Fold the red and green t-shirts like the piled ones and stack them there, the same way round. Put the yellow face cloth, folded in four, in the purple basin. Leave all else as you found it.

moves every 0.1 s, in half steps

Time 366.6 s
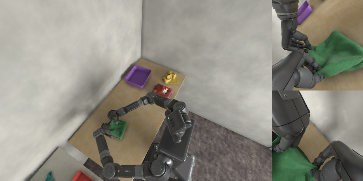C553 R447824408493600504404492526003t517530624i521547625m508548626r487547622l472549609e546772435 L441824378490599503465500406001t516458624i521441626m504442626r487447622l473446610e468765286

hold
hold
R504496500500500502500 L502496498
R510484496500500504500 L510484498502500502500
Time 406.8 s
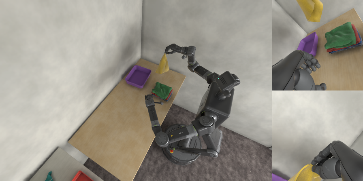C553 R580710520444576532434436538000t516540625i523553626m504553627r487547622l472549609e658754518 L542792435501599514492514401041t515481624i521425625m504426625r488425622l472423609e553754329

R504498500 B500559500
B500561500
B500560500
B500559500
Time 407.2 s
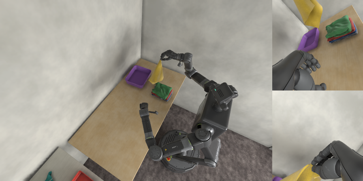C553 R567710498444577532434436538000t516540625i523553626m504553627r487547622l472549609e646755495 L529792413501599514492514401041t515481624i521425625m504426625r488425622l472423609e539754307

B500554500
B500548501
B500539501
B500530500
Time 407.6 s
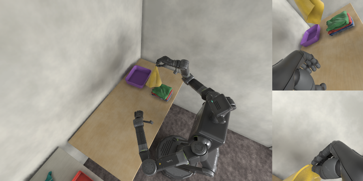C553 R555710478444577532433436538000t516540625i523553626m504553627r487547622l472549609e635755477 L517793393501599514492514401041t515481624i521425625m504426625r488425622l472423609e529754288

B500519500
B500508500
hold
hold
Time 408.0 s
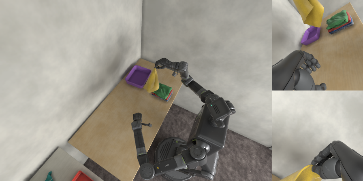C553 R553710475444577532434436538000t516540625i523553626m504553627r487547622l472549609e633755473 L515792390501599514492514401041t515481624i521425625m504426625r488425622l472423609e526754284

hold
hold
hold
hold
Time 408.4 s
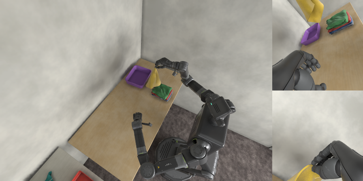C553 R553710475444577532434436538000t516540625i523553626m504553627r487547622l472549609e633755473 L515792390501599514492514401041t515481624i521425625m504426625r488425622l472423609e526754284

hold
hold
hold
hold
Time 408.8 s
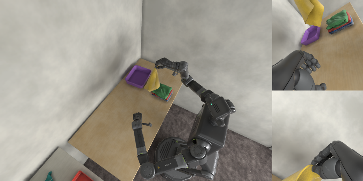C553 R553710475444577532434436538000t516540625i523553626m504553627r487547622l472549609e633755473 L516792390501599514492514401041t515481624i521425625m504426625r488425622l472423609e526754284

hold
hold
hold
hold
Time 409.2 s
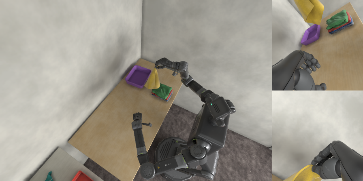C553 R553710475444577532434436538000t516540625i523553626m504553627r487547622l472549609e633755473 L515792390501599514492514401041t515481624i521425625m504426625r488425622l472423609e526754284

hold
hold
hold
hold
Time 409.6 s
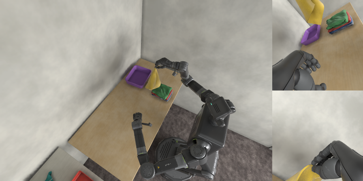C553 R553710475444577532434436538000t516540625i523553626m504553627r487547622l472549609e633755473 L515792390501599514492514401041t515481624i521425625m504426625r488425622l472423609e526754284

hold
hold
hold
hold
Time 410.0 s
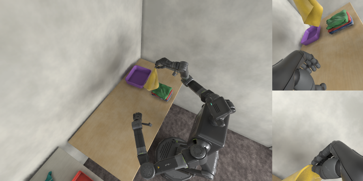C553 R553710475444577532434436538000t516540625i523553626m504553627r487547622l472549609e633755473 L516792390501599514492514401041t515481624i521425625m504426625r488425622l472423609e526754284

hold
hold
hold
hold
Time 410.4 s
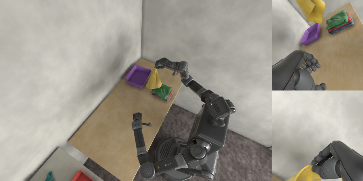C553 R553710475444577532434436538000t516540625i523553626m504553626r487547622l472549609e633755473 L515792390501599514492514401041t515481624i521425625m504426625r488425622l472423609e526754284

hold
hold
hold
hold
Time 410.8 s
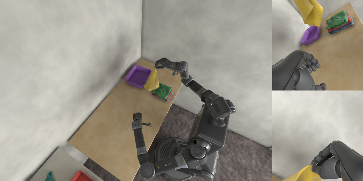C553 R553710475444577532434436538000t516540625i523553626m504553626r487547622l472549609e633755473 L515792390501599514492514401041t515481624i521425625m504426625r488425622l472423609e526754284

hold
hold
hold
hold
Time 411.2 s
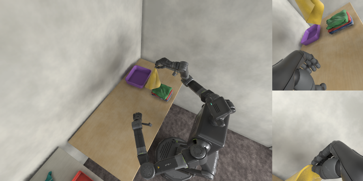C553 R553710475444577532434436538000t516540625i523553626m504553626r487547622l472549609e633755473 L515792390501599514492514401041t515481624i521425625m504426625r488425622l472423609e526754284

hold
hold
hold
hold
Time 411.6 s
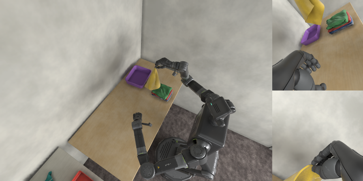C553 R553710475444577532434436538000t516540625i523553626m504553626r487547622l472549609e633755473 L515792390501599514492514401041t515481624i521425625m504426625r488425622l472423609e526754284

hold
hold
hold
hold
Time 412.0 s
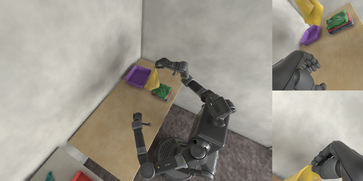C553 R553710475444577532434436538000t516540625i523553626m504553626r487547622l472549609e633755473 L515792390501599514492514401041t515481624i521425625m504426625r488425622l472423609e526754284

hold
hold
hold
hold
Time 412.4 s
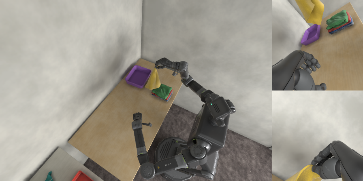C553 R553710475444577532434436538000t516540625i523553626m504553626r487547622l472549609e633755473 L515792390501599514492514401041t515481624i521425625m504426625r488425622l472423609e526754284

hold
hold
hold
hold
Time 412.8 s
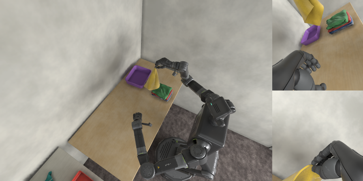C553 R553710475444577532434436538000t516540625i523553626m504553626r487547622l472549609e633755473 L515792390501599514492514401041t515481624i521425625m504426625r488425622l472423609e526754284

hold
hold
hold
hold
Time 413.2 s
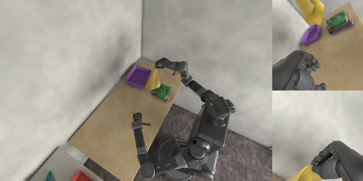C553 R553710475444577532434436538000t516540625i523553626m504553626r487547622l472549609e633755473 L515792390501599514492514401041t515481624i521425625m504426625r488425622l472423609e526754284

hold
hold
hold
hold
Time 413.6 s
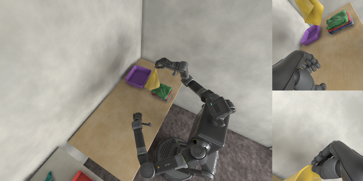C553 R553710475444577532434436538000t516540625i523553626m504553626r487547622l472549609e633755473 L515792390501599514492514401041t515481624i521425625m504426625r488425622l472423609e526754284

hold
hold
hold
hold
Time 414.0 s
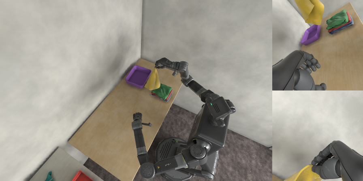C553 R553710475444577532434436538000t516540625i523553626m504553626r487547622l472549609e633755473 L515792390501599514492514401041t515481624i521425625m504426625r488425622l472423609e526754284

hold
hold
hold
hold
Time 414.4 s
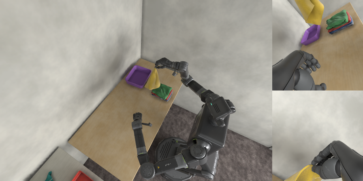C553 R553710475444577532434436538000t516540625i523553626m504553626r487547622l472549609e633755473 L515792390501599514492514401041t515481624i521425625m504426625r488425622l472423609e526754284

hold
hold
hold
hold
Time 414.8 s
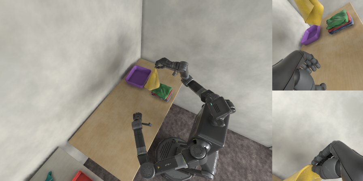C553 R553710475444577532434436538000t516540625i523553626m504553626r487547622l472549609e633755473 L515792390501599514492514401041t515481624i521425625m504426625r488425622l472423609e526754284

hold
hold
hold
hold
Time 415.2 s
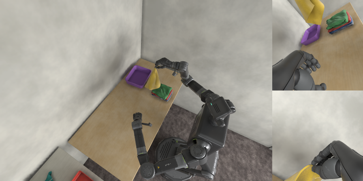C553 R553710475444577532434436538000t516540625i523553626m504553626r487547622l472549609e633755473 L515792390501599514492514401041t515481624i521425625m504426625r488425622l472423609e526754284

hold
hold
hold
hold
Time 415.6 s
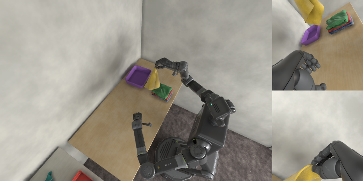C553 R553710475444577532434436538000t516540625i523553626m504553626r487547622l472549609e633755473 L515792390501599514492514401041t515481624i521425625m504426625r488425622l472423609e526754284

hold
hold
hold
hold
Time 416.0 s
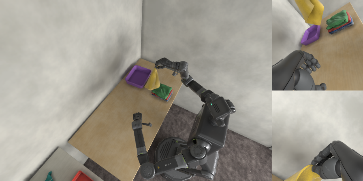C553 R553710475444577532434436538000t516540625i523553626m504553626r487547622l472549609e633755473 L515792390501599514492514401041t515481624i521425625m504426625r488425622l472423609e526754284

hold
hold
hold
hold
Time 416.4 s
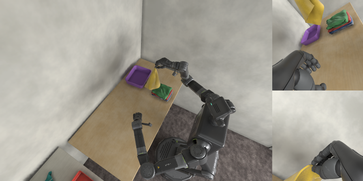C553 R553710475444577532434436538000t516540625i523553626m504553626r487547622l472549609e633755473 L515792390501599514492514401041t515481624i521425625m504426625r488425622l472423609e526754284

hold
hold
hold
hold
